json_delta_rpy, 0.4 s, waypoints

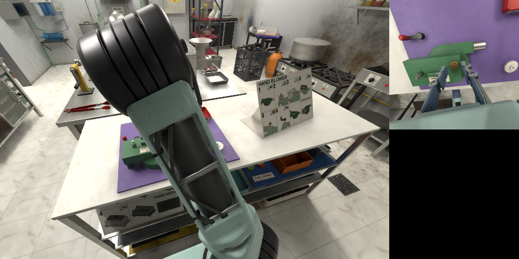R 525 91 147, 1 0 -100, 14 -99 0, 42. Base. Camera 0 108 589, 71 -24 -66, -31 -95 0

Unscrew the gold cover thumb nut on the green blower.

{"arm": {"position": {"x": -0.5, "y": -0.1, "z": -6.4}, "rotation": {"roll": -0.2, "pitch": 0.0, "yaw": -3.4}}, "base": {"forward": -0.2, "left": 0.2, "turn_left": 0.0}}
